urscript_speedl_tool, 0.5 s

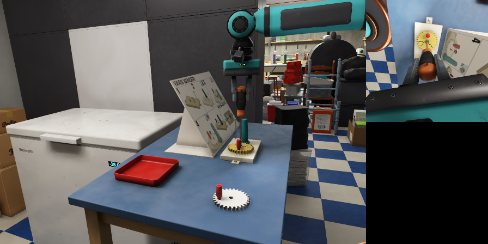R 185 144 841, 0 100 1, -100 0 8, 31. Camera 347, -1 25 97, 100 5 0

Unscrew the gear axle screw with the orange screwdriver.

speedl(in_tool([-0.002, -0.005, 0.000, -0.01, 0.00, -2.07]), a=5)
rq_move(205)
